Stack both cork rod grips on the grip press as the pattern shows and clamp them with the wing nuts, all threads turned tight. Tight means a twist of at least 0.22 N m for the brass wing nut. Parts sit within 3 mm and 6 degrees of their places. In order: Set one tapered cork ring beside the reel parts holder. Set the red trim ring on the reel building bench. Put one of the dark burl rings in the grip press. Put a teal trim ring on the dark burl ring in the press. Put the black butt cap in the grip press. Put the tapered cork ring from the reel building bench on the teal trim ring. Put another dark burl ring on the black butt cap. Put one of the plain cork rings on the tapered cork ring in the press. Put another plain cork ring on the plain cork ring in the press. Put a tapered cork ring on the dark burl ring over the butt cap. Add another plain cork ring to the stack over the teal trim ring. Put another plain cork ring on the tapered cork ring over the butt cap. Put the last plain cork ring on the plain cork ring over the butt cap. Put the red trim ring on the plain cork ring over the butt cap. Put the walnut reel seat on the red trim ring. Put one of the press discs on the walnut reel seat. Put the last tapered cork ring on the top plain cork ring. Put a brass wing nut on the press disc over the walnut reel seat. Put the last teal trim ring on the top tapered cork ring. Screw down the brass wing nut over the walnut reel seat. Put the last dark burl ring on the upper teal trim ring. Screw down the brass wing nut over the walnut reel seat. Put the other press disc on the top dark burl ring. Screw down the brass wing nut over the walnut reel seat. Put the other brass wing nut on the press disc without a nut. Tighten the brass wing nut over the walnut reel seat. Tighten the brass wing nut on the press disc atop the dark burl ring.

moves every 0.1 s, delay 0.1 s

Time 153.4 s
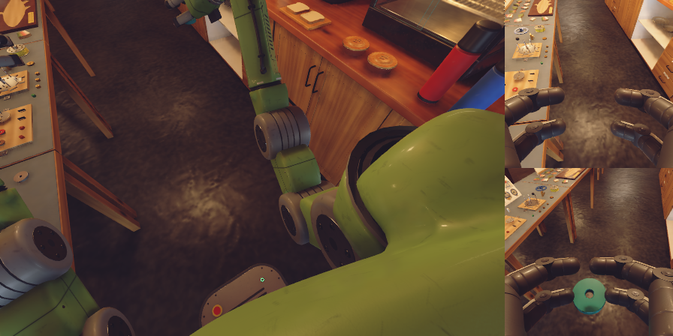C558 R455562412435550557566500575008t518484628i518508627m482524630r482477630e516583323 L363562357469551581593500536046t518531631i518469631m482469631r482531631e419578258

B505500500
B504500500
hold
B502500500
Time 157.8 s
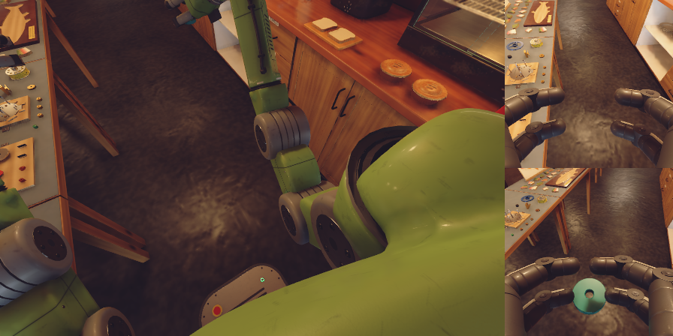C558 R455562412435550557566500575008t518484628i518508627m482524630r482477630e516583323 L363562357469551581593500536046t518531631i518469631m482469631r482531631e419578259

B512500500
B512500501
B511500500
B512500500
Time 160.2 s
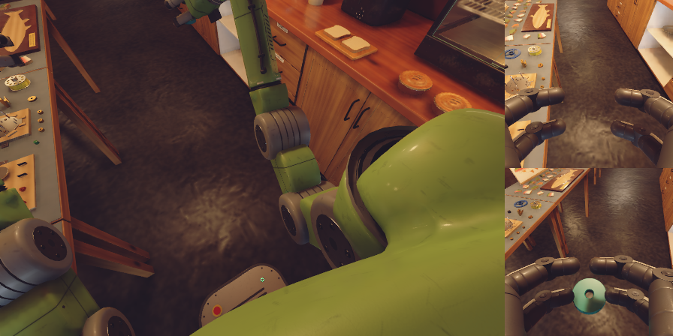C558 R455562412435550557566500575008t518484628i518508627m482524630r482477630e516583323 L363562357469551581593500536046t518531631i518469631m482469631r482531631e419578258

B503500500
B503500500
hold
hold
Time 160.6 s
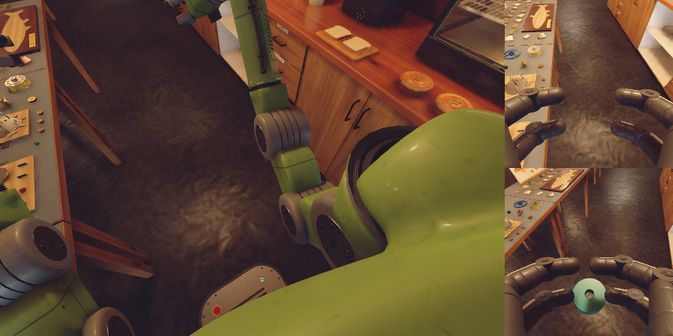C558 R455562412435550557566500575008t518484628i518508627m482524630r482477630e516583323 L363562357469551581593500536046t518531631i518469631m482469631r482531631e419578259

B501500500
B506500500
B515500500
B525500500
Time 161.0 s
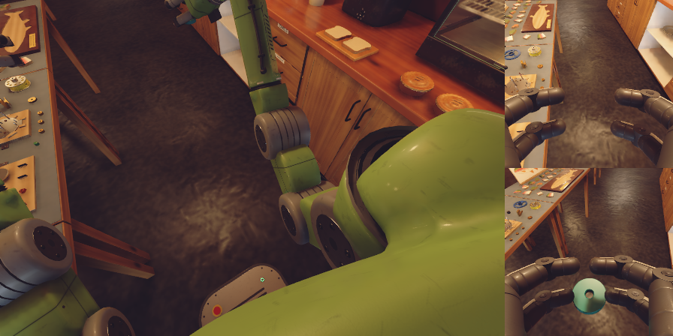C558 R455562412435550557566500575008t518484628i518508627m482524630r482477630e516583323 L363562357469550581593500536046t518531631i518469631m482469631r482531631e419578259

B535500500
B542500499
B547500499
B549500500
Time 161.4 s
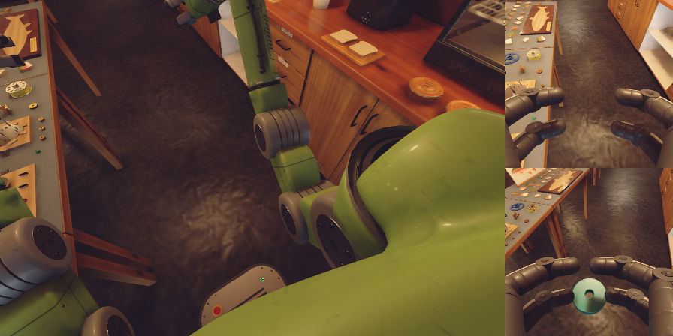C558 R455562413435550557566500575008t518484628i518508627m482524630r482477630e516582324 L362562358469551581593500536046t518531631i518469631m482469631r482531631e419578260

B549500500
B547500500
B543500500
B537500500
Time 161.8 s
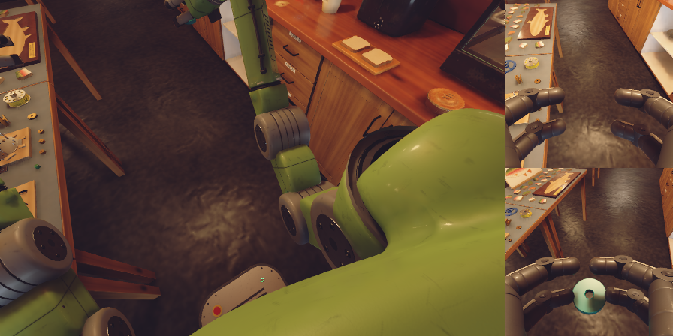C558 R455562412435550557566500575008t518484628i518508627m482524630r482477630e517583322 L363562357469551581593500536046t518531631i518469631m482469631r482531631e420578258

B528500500
B518500500
hold
hold
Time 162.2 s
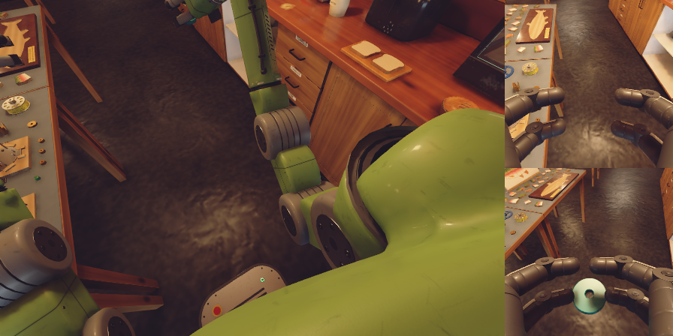C558 R456563411435550557566500575008t518484628i518508627m482524630r482477630e518582321 L363563357470551581593500536046t518531631i518469631m482469631r482531631e421578257

hold
hold
hold
hold
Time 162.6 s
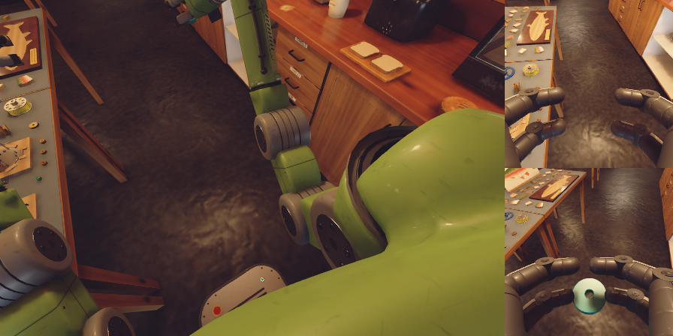C558 R455562412435550557566500575008t518484628i518508627m482524630r482477630e516583323 L363561357469550581593500536046t518531631i518469631m482469631r482531631e419578259

hold
hold
hold
hold
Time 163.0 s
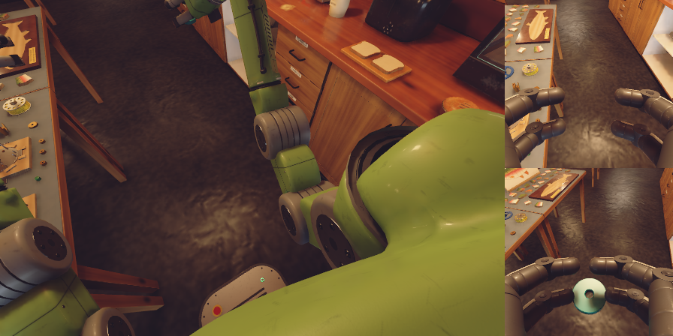C558 R455562412435550557566500575008t518484628i518508627m482524630r482477630e517582322 L363562357470551581593500536046t518531631i518469631m482469631r482531631e420578258

hold
hold
hold
B500500503
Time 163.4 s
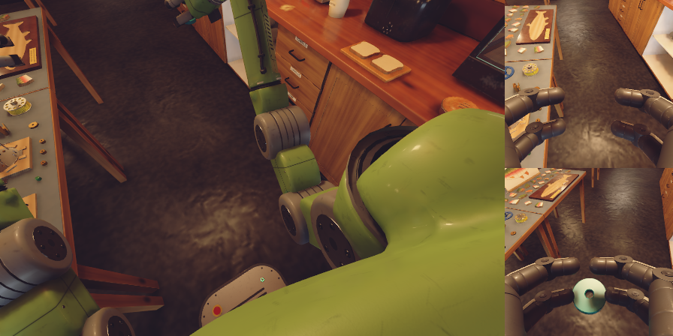C558 R455562412435550557566500575008t518484628i518508627m482524630r482477630e516582323 L363562357469551581593500536046t518531631i518469631m482469631r482531631e419578259

B500500510
B500500517
B500500525
B500500531
